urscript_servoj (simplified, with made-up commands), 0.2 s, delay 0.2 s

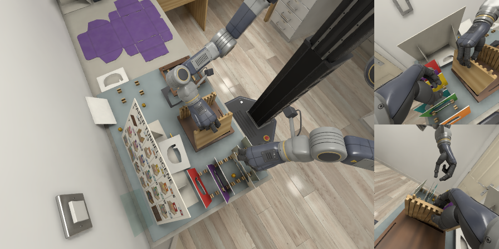R joints 4 37 -28 69 72 -90 -61, 449 53 153, -23 30 -93, -2 95 31, 10, tips 14 35 124, 24 59 125, 4 60 125, -10 43 56, -22 42 51. L joints 83 77 -104 124 56 -49 49, 409 202 203, -3 -26 -97, -99 12 0, 12, tips 15 -33 124, 23 -60 125, 6 -60 126, -10 -40 66, -21 -39 60. Torso joints 655. Base. Camera 640 211 813, -14 -30 -94, -89 46 -1
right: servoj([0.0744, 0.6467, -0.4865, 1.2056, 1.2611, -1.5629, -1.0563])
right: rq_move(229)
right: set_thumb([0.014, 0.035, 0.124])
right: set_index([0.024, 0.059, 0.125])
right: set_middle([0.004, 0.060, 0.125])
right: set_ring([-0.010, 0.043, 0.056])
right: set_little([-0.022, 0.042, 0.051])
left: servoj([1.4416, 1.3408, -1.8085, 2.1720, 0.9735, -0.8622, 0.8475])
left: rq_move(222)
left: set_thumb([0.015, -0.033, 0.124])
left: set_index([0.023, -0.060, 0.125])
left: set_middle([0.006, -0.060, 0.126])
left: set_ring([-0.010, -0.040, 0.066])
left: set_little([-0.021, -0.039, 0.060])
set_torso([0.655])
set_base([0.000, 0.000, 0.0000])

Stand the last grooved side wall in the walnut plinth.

right: servoj([0.0837, 0.6195, -0.4763, 1.2170, 1.2558, -1.5391, -1.0366])
right: rq_move(255)
right: set_thumb([0.018, 0.063, 0.112])
right: set_index([0.021, 0.045, 0.119])
right: set_middle([0.005, 0.044, 0.117])
right: set_little([-0.021, 0.042, 0.051])
left: set_index([0.023, -0.061, 0.126])
left: set_little([-0.021, -0.039, 0.059])
set_base([0.000, 0.000, -0.0001])
